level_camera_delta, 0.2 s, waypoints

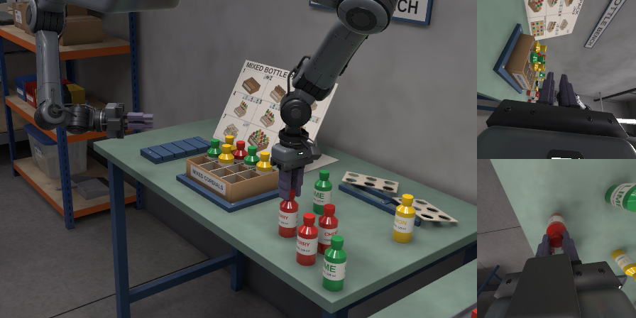R 139 590 1278, 0 100 0, 79 0 61, 25. L -247 535 1630, 100 0 5, 0 -100 0, 14. Base. Camera 704, 1 37 93, 100 -3 0

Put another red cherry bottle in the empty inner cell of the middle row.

R500472500500500500490 L500500500 B500500500
